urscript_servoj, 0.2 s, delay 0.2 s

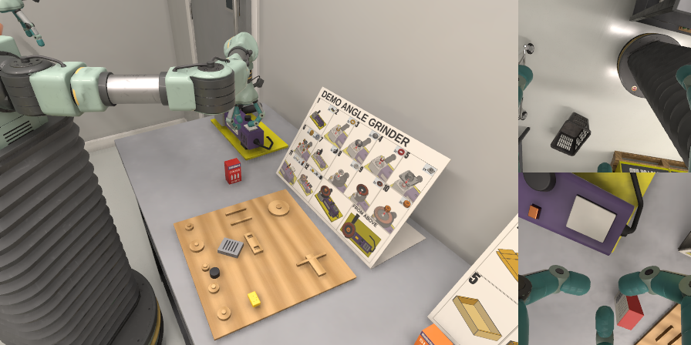R joints 88 76 -90 90 -125 109 -63, 434 -523 129, -2 1 -100, -74 -67 1, 30, tips 0 -23 133, 20 11 132, -20 12 132. L joints 114 49 -83 116 -113 133 -67, 391 226 338, 0 0 -100, 0 -100 0, 142, tips 0 82 147, 71 -41 147, -71 -41 147. Torso joints 403. Base. Camera -439 -868 663, 75 25 -61, 31 -95 0
servoj([1.5397, 1.3242, -1.5649, 1.5779, -2.1796, 1.8975, -1.0945]) # right
rq_move(201) # right
set_thumb([0.000, -0.023, 0.133]) # right
set_index([0.020, 0.011, 0.132]) # right
set_middle([-0.020, 0.012, 0.132]) # right
servoj([1.9952, 0.8485, -1.4416, 2.0217, -1.9646, 2.3201, -1.1703]) # left
rq_move(0) # left
set_thumb([0.000, 0.082, 0.147]) # left
set_index([0.071, -0.041, 0.147]) # left
set_middle([-0.071, -0.041, 0.147]) # left
set_torso([0.403])
set_base([0.000, 0.000, 0.0000])

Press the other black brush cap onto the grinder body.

servoj([1.5040, 1.6201, -1.5419, 1.8576, -2.1648, 1.8756, -1.0245]) # right
set_thumb([0.000, -0.023, 0.132]) # right
set_index([0.019, 0.011, 0.132]) # right
set_middle([-0.020, 0.011, 0.132]) # right
servoj([1.9947, 0.8476, -1.4430, 2.0200, -1.9658, 2.3196, -1.1715]) # left
set_base([0.000, 0.000, -0.0004])
